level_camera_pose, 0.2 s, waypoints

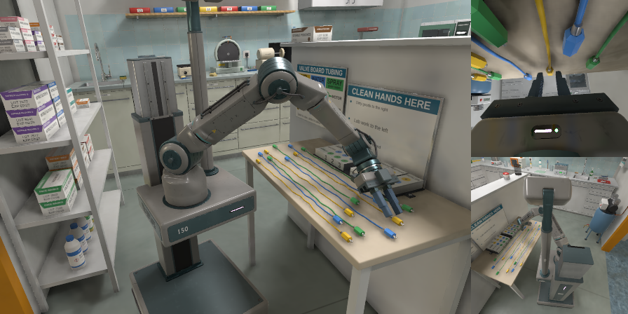R 421 460 681, 23 64 -73, 95 0 31, 25. Base. Camera 1193, -2 37 93, 100 5 0
R605615420523564427595500531025 B500500500

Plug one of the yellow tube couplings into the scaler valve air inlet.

R606617418525565428595499532025
